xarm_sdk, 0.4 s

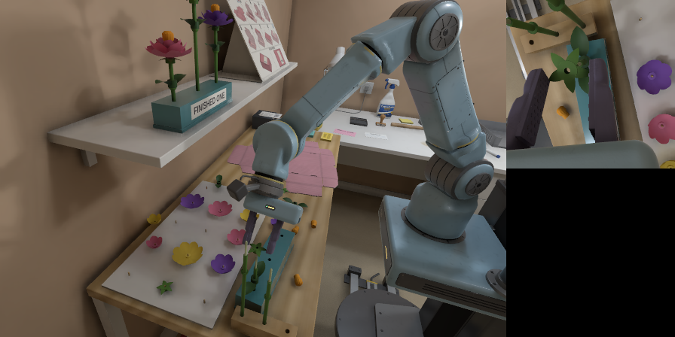R 496 396 169, 6 57 -82, 100 -9 1, 36. Base. Camera 390 753 535, 25 -83 -50, -95 -32 6
arm.set_servo_cartesian([496.1, 396.4, 168.7, 179.5, -35.3, 85.0])
arm.set_gripper_position(426)
base.move(0.0, 0.0, 0.0)

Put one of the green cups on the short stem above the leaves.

arm.set_servo_cartesian([495.2, 396.2, 162.7, 179.9, -35.0, 84.6])
arm.set_gripper_position(370)
base.move(0.0, 0.1, 0.0)
